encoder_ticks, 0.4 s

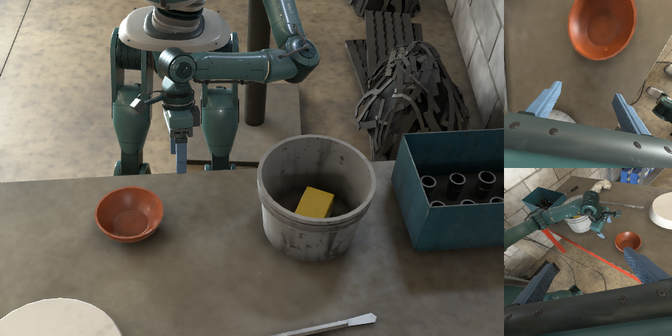R joints 81 60 -20 142 -71 85 37, 290 -132 437, 48 65 -59, 79 -62 -4, 110. L joints 68 19 -64 91 -129 99 -17, 540 62 154, 32 0 -95, -92 -23 -31, 82. Torso joints 445. Camera 1615 193 1257, -69 2 -72, -1 100 4
2968,2726,1824,3658,1243,3015,2469,110,2819,2262,1323,3085,583,3176,1856,82,445

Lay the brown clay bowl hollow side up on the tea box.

2969,2725,1823,3658,1243,3015,2470,110,2804,2139,1217,3002,522,3102,1795,82,445
